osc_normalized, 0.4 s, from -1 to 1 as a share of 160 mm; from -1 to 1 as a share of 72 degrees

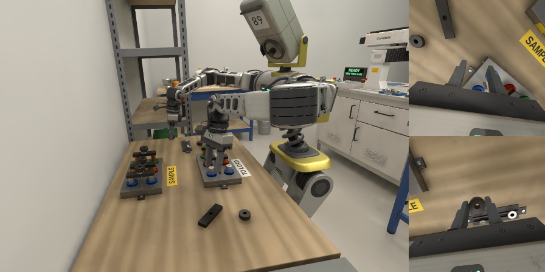R 502 -240 82, 16 0 -99, 0 -100 0, 33. L 370 172 100, 16 7 -98, 44 -90 1, 43. Base. Camera 494 814 440, -14 -93 -33, -99 17 -4

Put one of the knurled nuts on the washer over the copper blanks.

[-0.452, 0.479, 0.127, 0.000, 0.000, 0.000, 0.58, 0.150, 0.568, -0.224, -0.062, 0.089, 0.229, 0.22, 0.000, 0.000, 0.000]
